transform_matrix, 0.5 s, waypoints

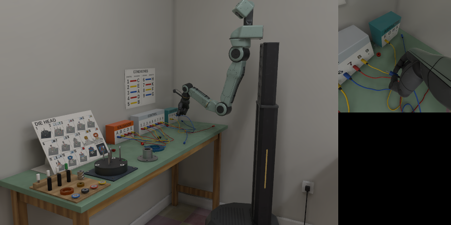R 539 -254 112, 34 27 -90, -10 -94 -32, 0, tips 22 41 129, 25 67 131, 8 54 76, -13 51 67. Base. Camera 202 2208 586, 16 -97 -18, -99 -16 0
matrix: 0.936 -0.105 0.337 0.539 -0.202 -0.942 0.268 -0.254 0.290 -0.319 -0.902 0.112; gripper: 0.000; thumb: 0.022 0.041 0.129; index: 0.025 0.067 0.131; middle: 0.008 0.054 0.076; ring: -0.013 0.051 0.067
base: 0.000 0.000 0.000

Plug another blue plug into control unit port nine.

matrix: 0.868 -0.303 0.393 0.602 -0.406 -0.889 0.212 -0.295 0.285 -0.343 -0.895 0.058; thumb: 0.024 0.049 0.126; index: 0.027 0.058 0.125; middle: 0.008 0.053 0.077
